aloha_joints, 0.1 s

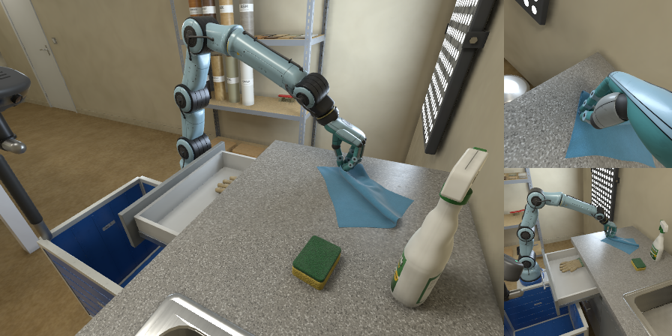R joints 99 10 6 98 25 34 -40, 210 -672 177, 0 0 -100, 25 -97 0, 0, tips 18 48 148, 25 61 150, 5 58 149, -15 59 145, -33 61 130. Camera -535 -755 594, 74 42 -52, 47 -88 -4
[1.727, 0.182, 0.100, 1.704, 0.436, 0.598, -0.699, 0.00, 0.018, 0.048, 0.148, 0.025, 0.061, 0.150, 0.005, 0.058, 0.149, -0.015, 0.059, 0.145, -0.033, 0.061, 0.130]

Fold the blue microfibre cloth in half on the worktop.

[1.730, 0.177, 0.101, 1.709, 0.439, 0.598, -0.704, 0.17, 0.018, 0.031, 0.148, 0.025, 0.080, 0.151, 0.005, 0.079, 0.150, -0.015, 0.081, 0.145, -0.033, 0.086, 0.130]
